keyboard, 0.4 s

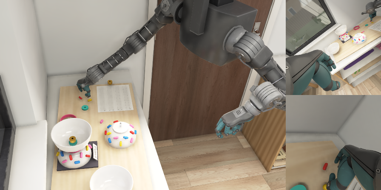R -294 1145 1400, -2 100 2, -67 -2 74, 21, tips 16 22 106, 17 72 107, 6 44 75, -10 40 66. L 373 871 853, 0 100 0, 98 0 21, 40, tips 15 -19 125, 23 -74 125, 6 -74 125, -10 -40 66. Base. Camera 1183, 3 63 78, 100 -4 0

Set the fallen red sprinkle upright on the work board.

R> a17 f20 s5 q1 x1 L> x1
